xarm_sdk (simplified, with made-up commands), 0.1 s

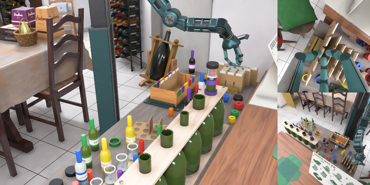R 640 -136 122, 32 -18 -93, -49 -87 0, 15, tips 0 -16 152, 13 8 153, -13 8 152. Base. Camera 181 -1754 751, -5 89 -44, 100 4 -4
arm.set_servo_cartesian([640.0, -135.7, 121.6, 179.9, -21.8, -29.2])
arm.set_gripper_position(85)
arm.move_thumb(0.0, -16.4, 152.1)
arm.move_index(13.3, 7.7, 152.5)
arm.move_middle(-13.2, 7.6, 152.4)
base.move(0.0, 0.0, 0.0)

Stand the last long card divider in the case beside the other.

arm.set_servo_cartesian([640.0, -135.8, 109.6, 179.9, -21.8, -29.2])
arm.set_gripper_position(84)
arm.move_thumb(0.0, -16.4, 152.2)
arm.move_index(13.5, 7.5, 152.5)
arm.move_middle(-13.5, 7.5, 152.4)
